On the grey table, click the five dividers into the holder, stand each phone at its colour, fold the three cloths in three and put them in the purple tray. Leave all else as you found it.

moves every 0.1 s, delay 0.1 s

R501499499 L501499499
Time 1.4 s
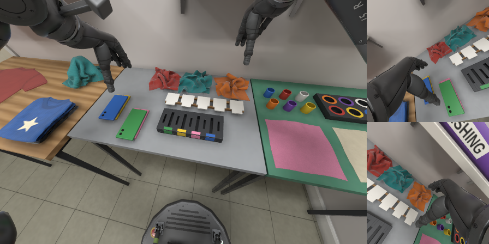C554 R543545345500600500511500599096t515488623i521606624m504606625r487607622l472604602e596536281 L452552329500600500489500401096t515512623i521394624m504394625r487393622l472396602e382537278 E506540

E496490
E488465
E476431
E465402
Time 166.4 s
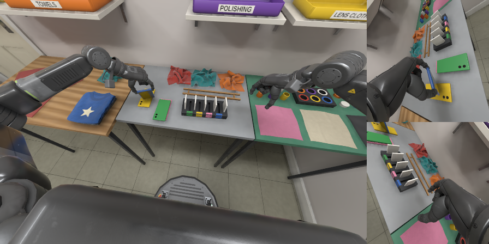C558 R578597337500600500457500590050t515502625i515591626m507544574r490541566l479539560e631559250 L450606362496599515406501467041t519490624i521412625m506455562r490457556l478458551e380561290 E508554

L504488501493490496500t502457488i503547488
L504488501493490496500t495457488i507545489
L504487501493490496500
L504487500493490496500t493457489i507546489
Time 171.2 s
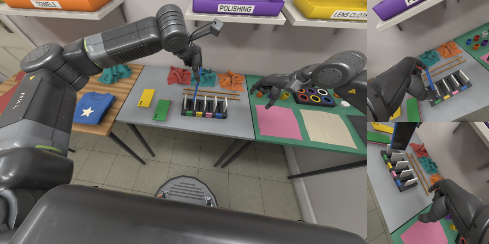C558 R578597336500600500457500590050t515502625i515591626m507544574r490541566l479539560e631559250 L517580356529595492482498402043t515492624i516413625m506455562r490457556l478458551e420549318 E508554

L523499497500496499500
L523498496500496499500
L523498496500496499500
L524498497500496499500
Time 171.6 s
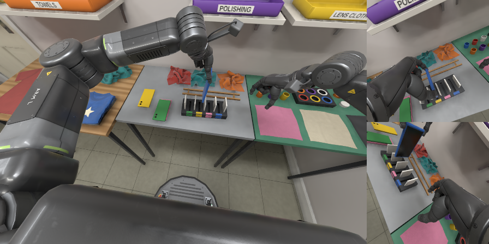C558 R578597336500600500457500590050t515502625i515591626m507544574r490541566l479539560e631559250 L527580355531595494487497401043t515492624i516413625m506455562r490457556l478458551e430548320 E508554

L524498497499496499500
L523499497499496499500
L523498497500496499500
L522500497500496499500e525496500
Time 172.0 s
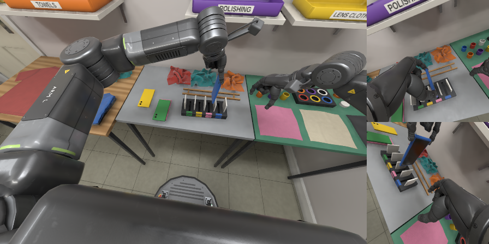C558 R578597336500600500457500590050t515502625i515591626m507544574r490541566l479539560e631559250 L539580354532595495494496400043t515492624i516413625m506455562r490457556l478458551e444547322 E508554

L517504497500497499500t503472496i501528496
L512509497500498499500
L506515498
L501521499
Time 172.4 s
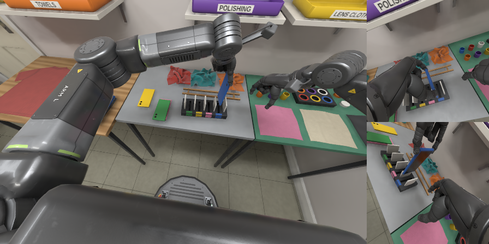C558 R578597336500600500457500590050t515502625i515591626m507544574r490541566l479539560e631559250 L545583353533594495497496400043t516492624i514413625m506455562r490457556l478458551e449547321 E508554

L499522499500500500500
L499519499
L499514499
L499510498
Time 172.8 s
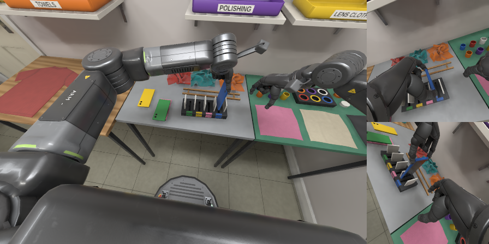C558 R578597336500600500457500590050t515502625i515591626m507544574r490541566l479539560e631559250 L546593353533594495497496400043t516492624i514413625m506455562r490457556l478458551e450554321 E508554

L498505499
hold
hold
L499498499t500472496
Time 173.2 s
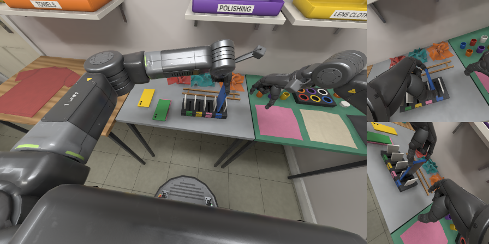C558 R578597336500600500457500590050t515502625i515591626m507544574r490541566l479539560e631559250 L546595353533594495497496400043t516492624i514413625m506455562r490457556l478458551e449555321 E508554

hold
L499499499500501500500
L499499499500502499500
L498500499501502498500
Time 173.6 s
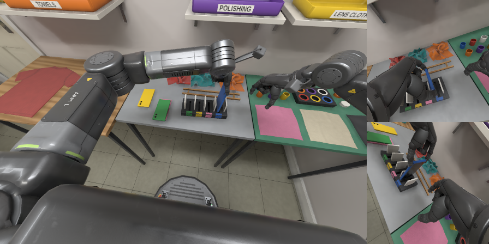C558 R578597336500600500457500590050t515502625i515591626m507544574r490541566l479539560e631559250 L546595353533594495496496400043t515492624i514413625m506455562r490457556l478458551e449555321 E508554

L498500499501503497500
L498501500501504497500
L499500499501504497500e493501500
L499500499502504497500
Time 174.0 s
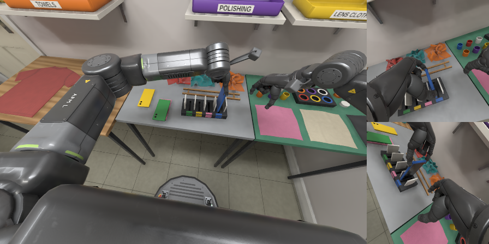C558 R578597336500600500457500590050t515502625i515591626m507544574r490541566l479539560e631559250 L546596353537593494491498400043t515492624i514413625m506455562r490457556l478458551e447556321 E508554

L498500499502504498500
L498500499501503498500
L499499499500502498500
hold
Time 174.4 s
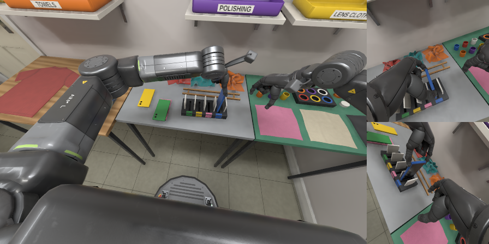C558 R578597336500600500457500590050t515502625i515591626m507544574r490541566l479539560e631559250 L546597353539592494486500401043t515492624i514413625m506455562r490457556l478458551e444557321 E508554

hold
hold
hold
L498499499
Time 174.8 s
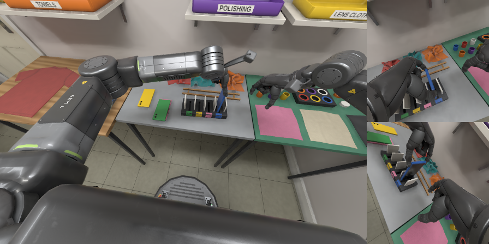C558 R578597336500600500457500590050t515502625i515591626m507544574r490541566l479539560e631559250 L546597353540592494486500401043t515492624i514413625m506455562r490457556l478458551e444558321 E508554

hold
L498498500
hold
hold
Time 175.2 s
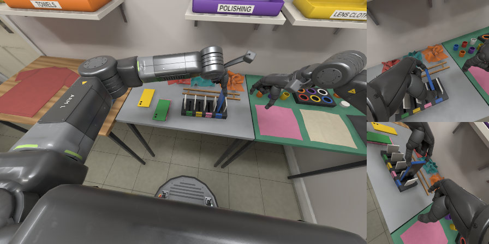C558 R578597336500600500457500590050t515502625i515591626m507544574r490541566l479539560e631559250 L546597353540592494486500401043t515492624i514413625m506455562r490457556l478458551e443558321 E508554

hold
L501499498
L502500498500499500500
L501500498
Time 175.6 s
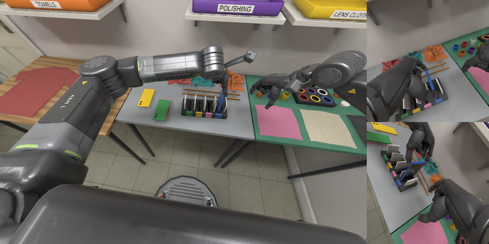C558 R578597336500600500457500590050t515502625i515591626m507544574r490541566l479539560e631559250 L546597353540592494486499401043t515492624i514413625m506455562r490457556l478458551e444558321 E508554

hold
L499499499
hold
hold
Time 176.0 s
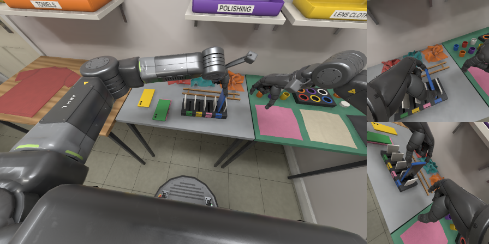C558 R578597336500600500457500590050t515502625i515591626m507544574r490541566l479539560e631559250 L546597353540592494487499401043t515492624i514413625m506455562r490457556l478458551e444558321 E508554

hold
L500498498
L501498498501499500500
hold
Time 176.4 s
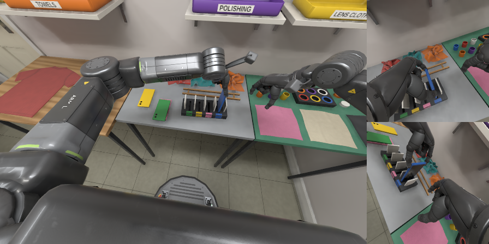C558 R578597336500600500457500590050t515502625i515591626m507544574r490541566l479539560e631559250 L547597353540592495487500401043t515492624i514413625m506455562r490457556l478458551e445558321 E508554

L499499499
L499500499
L499501499
L499502499
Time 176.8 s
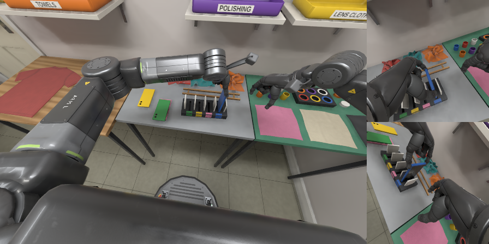C558 R578597336500600500457500590050t515502625i515591626m507544574r490541566l479539560e631559250 L547598353540592495488500401043t515492624i514413625m506455562r490457556l478458551e445558321 E508554

L499503500
L498504500
L498504499
L498504499
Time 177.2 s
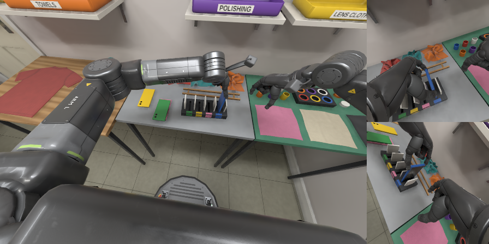C558 R578597336500600500457500590050t515502625i515591626m507544574r490541566l479539560e631559250 L547600353540592495487500401043t515492624i514413625m506455562r490457556l478458551e445559321 E508554

L499504499
L499503499
hold
hold
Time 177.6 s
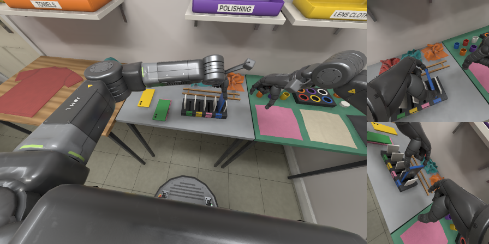C558 R578597336500600500457500590050t515502625i515591626m507544574r490541566l479539560e631559250 L547602353540592495488500401043t515492624i514413625m506455562r490457556l478458551e445561321 E508554

hold
L499499499
L499500499
L499501499
Lt500472496i504529497
hold
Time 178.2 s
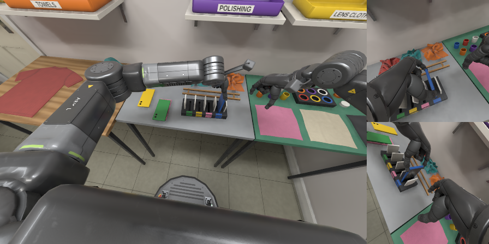C558 R578597336500600500457500590050t515502625i515591626m507544574r490541566l479539560e631559250 L547603353540592495488500401043t515492624i514413625m506455562r490457556l478458551e445561321 E508554

hold
L499499500t500486499i501515499
Lt500501500i499500500
L499498499i499499500
Lt500501500i500498500
Lt500501500i500499500
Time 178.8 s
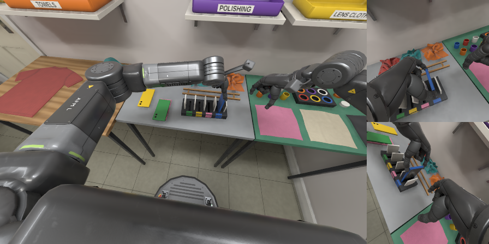C558 R578597336500600500457500590050t515502625i515591626m507544574r490541566l479539560e631559250 L547603353540592495488500401047t515494624i515411625m506455562r490457556l478458551e445561321 E508554

Lt500502500i500498500
Lt500508500i500492500m500501504r500502503l500501503
Lt500508500i500492500m500501506r500503504
Li500496500r500502507l501502506
Li500501500m500500506l500501504
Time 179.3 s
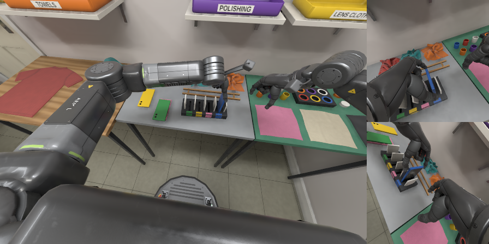C558 R578597336500600500457500590050t515502625i515591626m507544574r490541566l479539560e631559250 L547603353540592495487500401058t514502624i515402625m506456567r490459559l478459553e445561321 E508554

Lm500500505r500500504l500500503
Lm500501505l500500502
Lr500500502
Lr500500502
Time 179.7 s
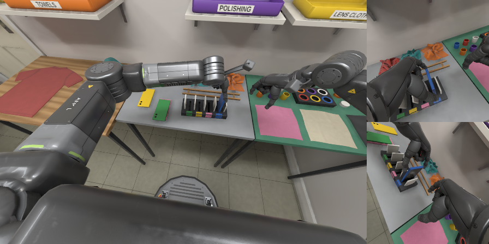C558 R578597336500600500457500590050t515502625i515591626m507544574r490541566l479539560e631559250 L547603353540592495488500401057t514503624i515404625m506457574r490460565l478460558e445561321 E508554

Lm500500501l501500501
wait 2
L498492499l500501501
L497485499
L496479500500501500500e497487501
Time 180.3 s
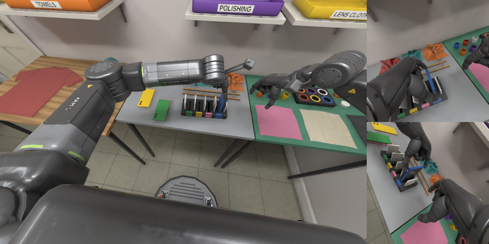C558 R578597336500600500457500590050t515502625i515591626m507544574r490541566l479539560e631559250 L547601353540592495488500401057t514503624i515404625m506457574r490460566l479461559e445561321 E508554

L493477499501501501500e494485501
L486479500503503502500e489486501
L478486500505505504500e480489500
L471492502506507505500e474492499
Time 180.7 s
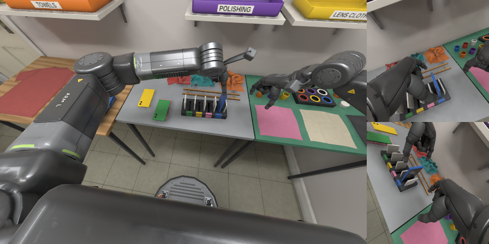C558 R578597337500600500457500590050t515502625i515591626m507544574r490541566l479539560e631559250 L542593353537593497484503401057t514503624i515404625m506457574r490460566l479461560e442555322 E508554

L466497502507508506500e469495497
L465499501508508506500e469496496
L464500501509508506500e468495494
L464501501509508507500
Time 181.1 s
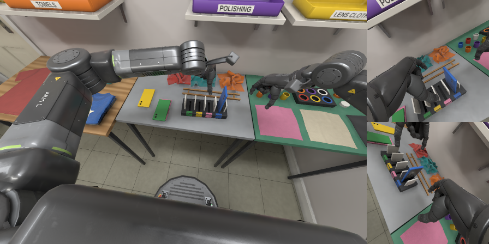C558 R578597336500600500457500590050t515502625i515591626m507544574r490541566l479539560e631559250 L526592354528596505471513405057t514503624i515404625m506457574r490460566l479461560e426552320 E508554

L465499501508508507500
L464500501508509507500
L464500502508509506500
L465500502508508506500
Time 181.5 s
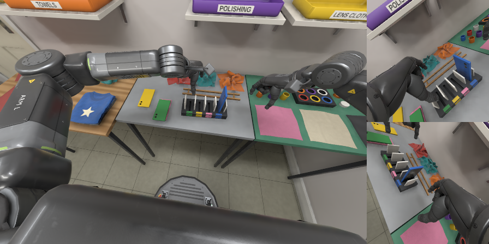C558 R578597337500600500457500590050t515502625i515591626m507544574r490541566l479539560e631559250 L511592356520597514457522412057t514503624i515404625m506457574r490460566l479461560e412551315 E508554

L465500501508508507500e469495485
L465500501508508507500e470494484
L464500501508508506500e468496481
L464501501508508506500
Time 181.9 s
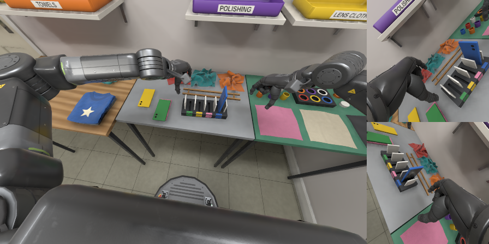C558 R578597336500600500457500590050t515502625i515591626m507544574r490541566l479539560e631559250 L498593357513596523447526420057t514503624i515404625m506457574r490460566l479461560e402549310 E508554

L464499501509508506500
L465501501509509507500
L466503501508509507500
L471505500508509507500
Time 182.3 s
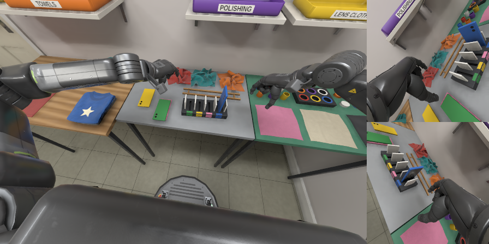C558 R578597336500600500457500590050t515502625i515591626m507544574r490541566l479539560e631559250 L483593359508594534434531431057t514503624i515404625m506457574r490460566l479461560e389549301 E508554

L474509500509509507500
L477513500510509508500
L479516499510510508500
L481516499510511508500
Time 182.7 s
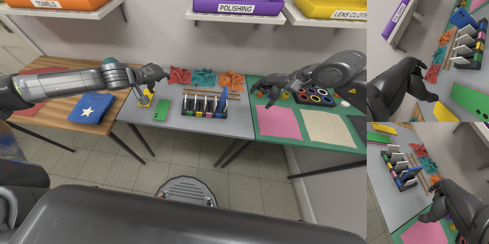C558 R578597337500600500457500590050t515502625i515591626m507544574r490541566l479539560e631559250 L472598360503589546422531446057t514503624i515404625m506457574r490460566l479461560e381551292 E508554

L481517499511510508500e489503485
L481517500511510508500
L481517500510510508500
L481517500510510508500
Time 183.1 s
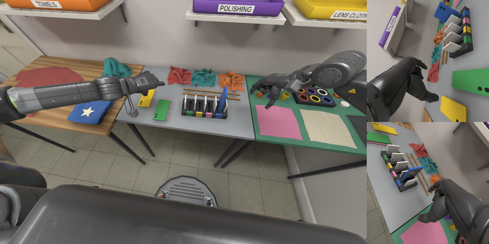C558 R579597337500600500457500590050t515502625i515591626m507544574r490541566l479539560e631559250 L463606360501579561410528466057t514503624i515404625m506457574r490460566l479461560e375553285 E508554

L481517500510510508500
L481517499510510508500
L481517499511510508500
L481517500511510508500
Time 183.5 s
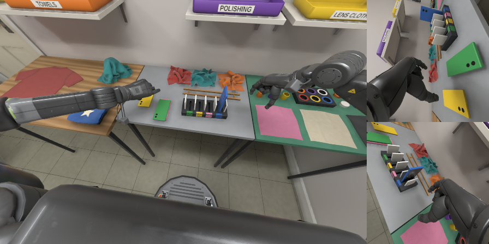C558 R579597337500600500457500590050t515502625i515591626m507544574r490541566l479539560e631559250 L455613361502569572403520484057t514503624i515404625m506457574r490460566l479461560e372556279 E508554

L481517500510511508500
L481517500510511508500
L481517500510510508500
L482516500510509507500
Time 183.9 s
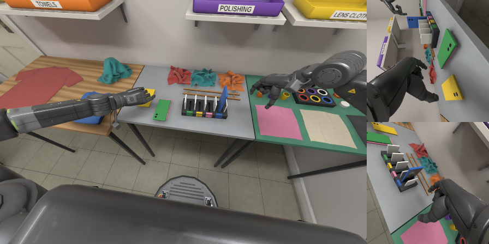C558 R579597337500600500457500590050t515502625i515591626m507544574r490541566l479539560e632559250 L448620362507559580401511500057t514503624i515404625m506457574r490460566l479461560e371559275 E508554

L484514500509508507500
L486511499507506506500
L490507500505505504500
L495504500
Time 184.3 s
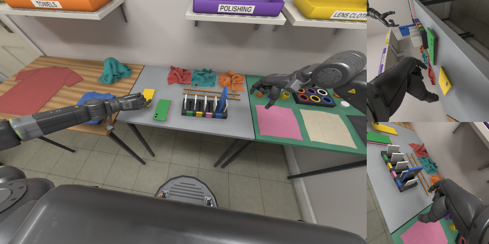C558 R579597337500600500457500590050t515502625i515591626m507544574r490541566l479539560e632559250 L441625362511550586401501512057t514503624i515404625m506457574r490460566l479461560e369565270 E508554

L499501500
L501499499500500500500
L501499499
L500500499
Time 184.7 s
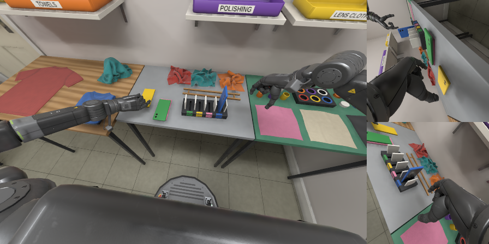C558 R579597337500600500457500590050t515502625i515591626m507544574r490541566l479539560e632559250 L441626362512549587401500513057t514503624i515404625m506457574r490460566l479461560e369566270 E508554

L500505500
L500511501
L501514502
L500514502
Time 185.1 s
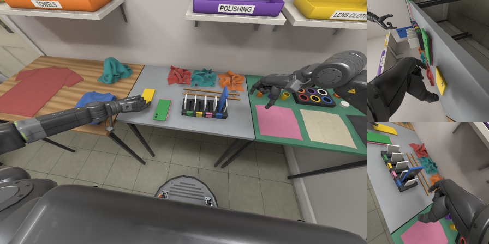C558 R579597337500600500457500590050t515502625i515591626m507544574r490541566l479539560e632559250 L441630362512549587401500513057t514503624i515404625m506457574r490460566l479461560e370568270 E508554

L500513502
L500513501
L500510500
L501506500
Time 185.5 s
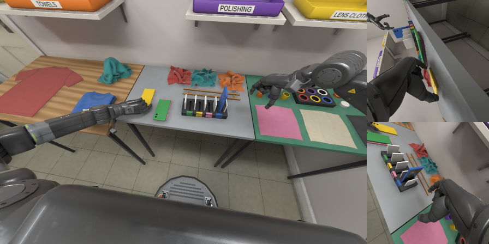C558 R579597337500600500457500590050t515502625i515591626m507544574r490541566l479539560e632559250 L440636363512549586401500513057t514503624i515404625m506457574r490460566l479461560e371573271 E508554

L500503500
L500502499
L500501499
hold
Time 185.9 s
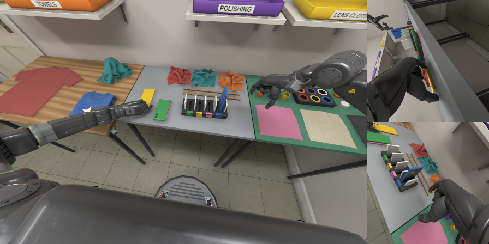C558 R579597337500600500457500590050t515502625i515591626m507544574r490541566l479539560e632559250 L441637363512549587401500513057t514503624i515404625m506457574r490460566l479461560e372574271 E508554

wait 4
L502499500
hold
hold
hold
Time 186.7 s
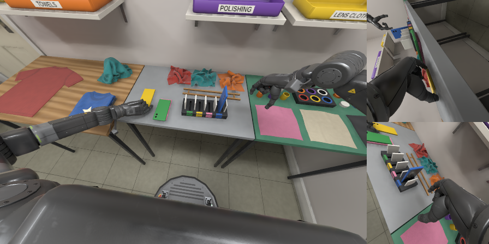C558 R579597337500600500457500590050t515502625i515591626m507544574r490541566l479539560e632559250 L441638363512549587401500513057t514503624i515404625m506457574r490460566l479461560e372575271 E508554

Lt500495500i500505500
hold
Lt500495500i500504500
Lt500495500i500504500
Lt500495500i500505500
Lt500495500
Lt501495500i501500500
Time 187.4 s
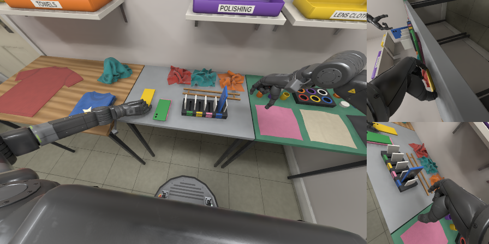C558 R579597337500600500457500590050t515502625i515591626m507544574r490541566l479539560e632559250 L441638363512549587401500513045t515494624i515411625m506457574r490460566l479461560e372575271 E508554

Lt501491500i501508500m500500499r500500499l500500499
Lt501481499i501519499m500500497r500500497l501500497
Lt502474497i502528497
Lm500500497r500500497l501499497
Lt502472496i502528496m500500497r500500497l501500497
Lm500500497r500500497l500500498
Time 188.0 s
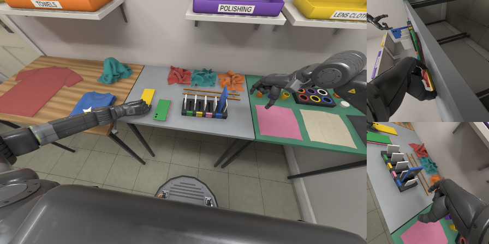C558 R579597337500600500457500590050t515502625i515591626m507544574r490541566l479539560e632559250 L441638363512549587401500513042t515492624i515414625m506456570r490460562l479461556e372575271 E508554

Lm500500497r500500497l500500498
hold
Lt502473497m500500497r500499497l500499498
hold
Lm500500497l500499498
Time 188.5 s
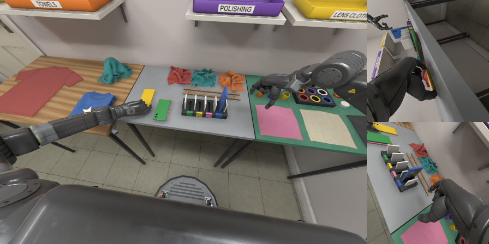C558 R579597337500600500457500590050t515502625i515591626m507544574r490541566l479539560e632559250 L441638363512549587401500513042t514492624i515414625m506456566r491459558l479460553e372575271 E508554

Lr499499498
L500498499499499500500
L500495498498497500500m500499498r499499499l500499499
L501492496496495500500
L501491494494493500500
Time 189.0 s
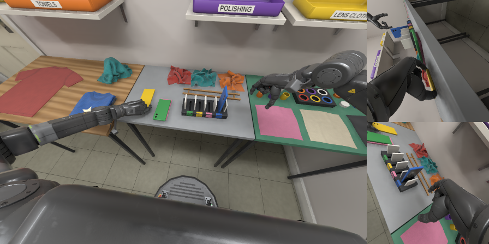C558 R579597337500600500457500590050t515502625i515591626m507544574r490541566l479539560e632559250 L441637363510550586401500511043t514493624i515414625m506456564r490458556l478459551e372574271 E508554

L501489493493490500500
L502488492493488499500
L502488492492487499500
L502488492491488500500
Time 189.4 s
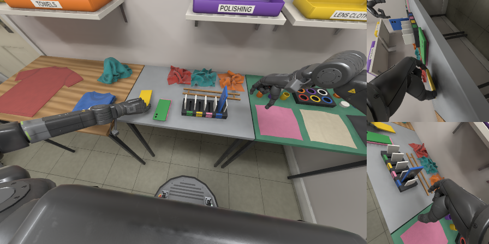C558 R579597337500600500457500590050t515502625i515591626m507544574r490541566l479539560e632559250 L441633360499558581400501497043t514493624i515414625m506455562r490458556l478459551e371567272 E508554

L501486493491489499500
L502485494490491498500
L503484496488492498500
L504483497487493497500
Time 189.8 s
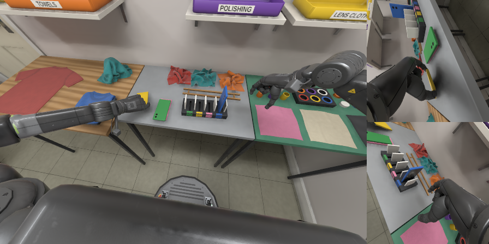C558 R579597337500600500457500590050t515502625i515591626m507544574r490541566l479539560e632559250 L441628357486571569402501480043t514493624i515414625m506455562r490458556l478459551e370559275 E508554

L505482497487494496500
L504482498487494496500
L504482499486494496500
L504483500487494496500
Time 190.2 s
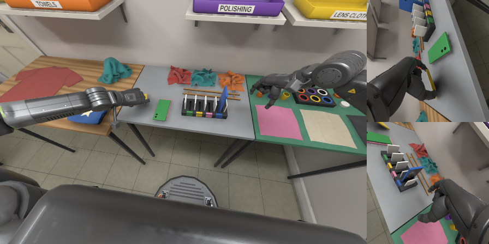C558 R579597337500600500457500590050t515502625i515591626m507544574r490541566l479539560e632559250 L443622356484582555404501471043t514493624i515414625m506455562r490458556l478459551e371555276 E508554

L505483501487493495500
L506483502487493494500e505490510
L505483503488493494500
L505483504488493495500
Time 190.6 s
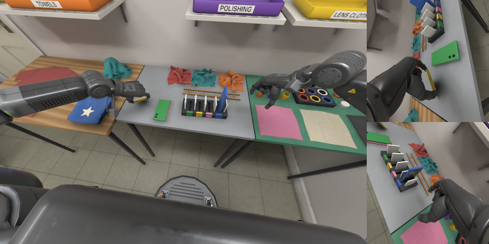C558 R579597337500600500457500590050t515502625i515591626m507544574r490541566l479539560e632559250 L445616355486592536407501462043t514493624i515414625m506455562r490458556l478459551e373552280 E508554

L505483503488493494500
L506483503489493494500
L507483503489492494500
L508483504490491494500
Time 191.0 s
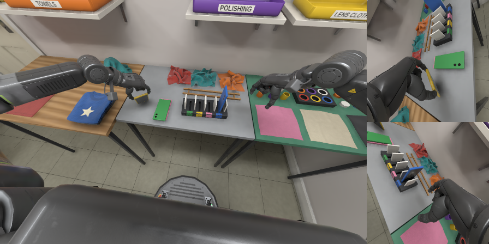C558 R578597337500600500457500590050t515502625i515591626m507544574r490541566l479539560e632559250 L447609356491598518412501453043t515493624i515414625m506455562r490458556l478459551e375549284 E508554

L508482504491491493500
L508482504491491493500
L509482503491491493500
L510482503491491493500t501472496r500499499
